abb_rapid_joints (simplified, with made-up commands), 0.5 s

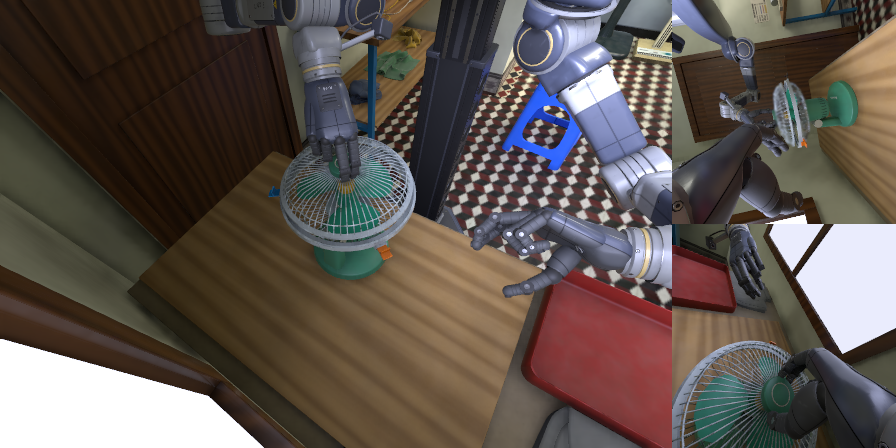R joints 31 100 -73 101 86 -72 28, 464 -1 299, 1 0 -100, 70 71 0, 46, tips 15 15 124, 24 76 125, 7 76 125, -10 43 56, -22 42 51. L joints 66 60 -48 75 121 -96 -131, 509 287 274, 69 -55 -46, 55 82 -15, 60, tips 15 -9 124, 24 -84 126, 7 -84 126, -10 -40 66, -21 -39 60. Torso joints 568. Base. Camera 788 240 686, -44 -38 -82, -56 82 -8
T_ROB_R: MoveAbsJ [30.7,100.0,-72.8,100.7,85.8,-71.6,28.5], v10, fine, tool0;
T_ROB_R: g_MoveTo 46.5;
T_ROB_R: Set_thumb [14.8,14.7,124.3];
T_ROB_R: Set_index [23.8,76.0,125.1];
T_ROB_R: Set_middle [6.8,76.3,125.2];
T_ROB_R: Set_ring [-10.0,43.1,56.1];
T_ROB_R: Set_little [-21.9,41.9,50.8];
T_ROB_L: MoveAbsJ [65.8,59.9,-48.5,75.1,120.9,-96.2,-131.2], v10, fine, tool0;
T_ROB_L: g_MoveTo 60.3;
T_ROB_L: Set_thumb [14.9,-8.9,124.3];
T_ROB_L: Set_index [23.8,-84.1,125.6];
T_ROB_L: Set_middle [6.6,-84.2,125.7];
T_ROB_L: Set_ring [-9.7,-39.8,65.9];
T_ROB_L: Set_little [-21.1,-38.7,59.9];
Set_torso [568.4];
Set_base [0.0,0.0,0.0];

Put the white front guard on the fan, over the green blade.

T_ROB_R: MoveAbsJ [30.8,98.7,-73.7,101.4,84.4,-70.6,28.9], v20, fine, tool0;
T_ROB_R: g_MoveTo 31.5;
T_ROB_R: Set_thumb [16.8,42.7,118.3];
T_ROB_R: Set_index [22.2,63.0,122.4];
T_ROB_R: Set_middle [6.5,63.5,121.4];
T_ROB_R: Set_ring [-10.1,43.3,56.1];
T_ROB_R: Set_little [-21.2,41.2,51.4];
T_ROB_L: g_MoveTo 60.1;
T_ROB_L: Set_thumb [14.9,-9.0,124.3];
T_ROB_L: Set_index [23.7,-83.9,125.6];
T_ROB_L: Set_middle [6.5,-84.4,125.8];
T_ROB_L: Set_ring [-9.8,-39.8,65.7];
T_ROB_L: Set_little [-20.9,-38.7,60.0];
